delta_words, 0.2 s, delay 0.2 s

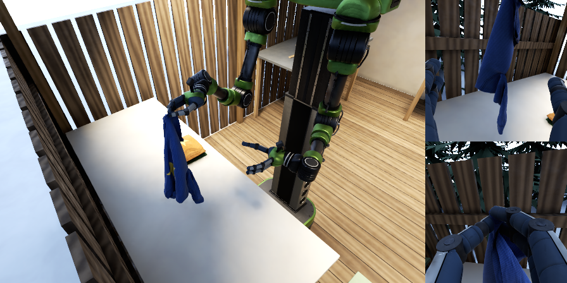R -175 532 763, -67 4 -74, -74 0 67, 0, tips 0 -4 146, 12 2 145, -12 6 148. L 100 735 733, -100 -8 -3, -3 -1 100, 126, tips 0 75 145, 12 -74 147, -12 -74 147. Base. Camera 1134, -4 66 75, 100 5 0

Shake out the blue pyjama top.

R right 0 tipaway 0t500525484i500484491m500477488 L right 0 B500500500
